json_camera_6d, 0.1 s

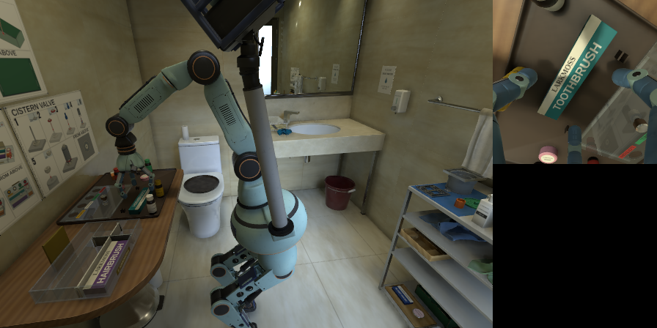R -425 94 907, 2 91 42, -100 5 -4, 92, tips 0 -54 147, 46 27 147, -46 27 146. Base. Camera 516, -2 -91 -41
{"arm": {"position": [-0.425, 0.094, 0.907], "rotation": [0.057, 0.413, -0.909, -0.998, 0.045, -0.042], "gripper": 0.092, "thumb": [0.000, -0.054, 0.147], "index": [0.046, 0.027, 0.147], "middle": [-0.046, 0.027, 0.146]}, "base": [0.000, 0.000, 0.000]}

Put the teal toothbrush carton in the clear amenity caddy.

{"arm": {"position": [-0.425, 0.097, 0.907], "rotation": [0.060, 0.414, -0.908, -0.998, 0.045, -0.046], "gripper": 0.090, "thumb": [0.000, -0.049, 0.147], "index": [0.045, 0.026, 0.147], "middle": [-0.044, 0.025, 0.146]}, "base": [0.000, 0.000, 0.000]}
